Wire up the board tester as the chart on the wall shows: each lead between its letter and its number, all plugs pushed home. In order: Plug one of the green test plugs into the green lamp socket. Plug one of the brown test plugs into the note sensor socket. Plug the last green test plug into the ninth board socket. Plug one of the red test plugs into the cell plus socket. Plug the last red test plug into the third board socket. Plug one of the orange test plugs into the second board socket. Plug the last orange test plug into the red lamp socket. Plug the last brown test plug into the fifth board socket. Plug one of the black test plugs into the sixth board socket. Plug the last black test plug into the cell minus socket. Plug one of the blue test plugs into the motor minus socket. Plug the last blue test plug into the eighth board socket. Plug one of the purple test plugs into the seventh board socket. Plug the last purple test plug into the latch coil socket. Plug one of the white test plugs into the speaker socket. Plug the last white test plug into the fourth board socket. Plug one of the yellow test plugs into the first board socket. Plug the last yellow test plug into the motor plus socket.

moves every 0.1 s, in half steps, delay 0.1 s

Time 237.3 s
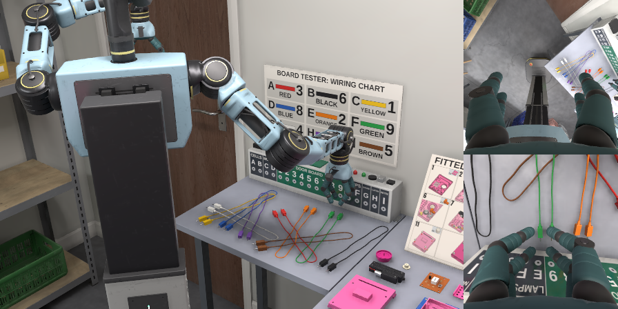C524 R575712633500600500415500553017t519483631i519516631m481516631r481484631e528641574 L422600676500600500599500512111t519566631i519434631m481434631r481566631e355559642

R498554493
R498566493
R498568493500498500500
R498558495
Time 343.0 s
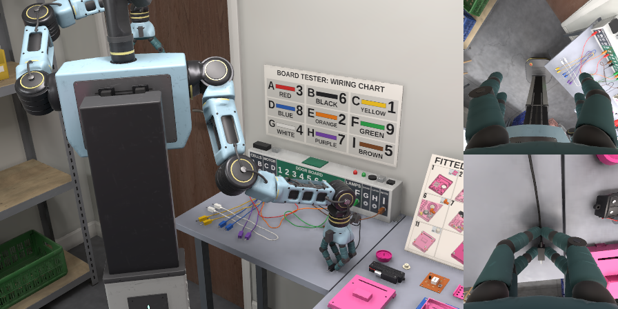C524 R564729570500600500567500425000t519494631i519506631m481512631r481489631e494648555 L422600676500600500599500512111t519566631i519434631m481434631r481566631e355560642

Rt500526482i500463469m500459469
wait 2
R499494497
R499488497
R498466499
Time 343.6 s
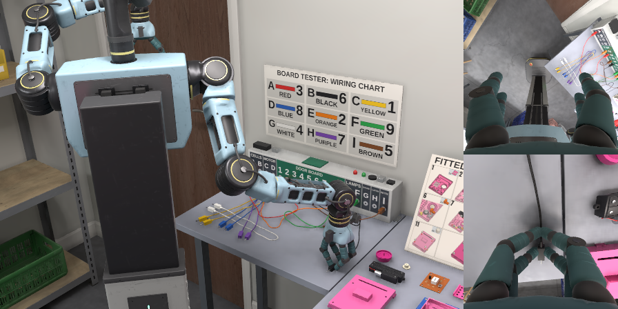C524 R564729570500600500567500425000t519496629i519505630m481511631r481490631e494648555 L422600676500600500599500512111t519566631i519434631m481434631r481566631e355560642

R497440501
R493418512500492500500
R485408529500482500500
R472420558500462500500
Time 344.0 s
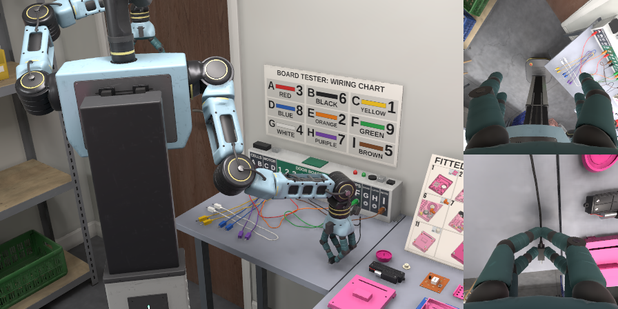C524 R564721571500600500567500426000t519496629i519505630m481511631r481490631e492646552 L422600676500600500599500512111t519566631i519434631m481434631r481566631e355560642

R458442587499444502500
R447468612499428502500e507490492
R442486625499418502500
R438496630501412503500
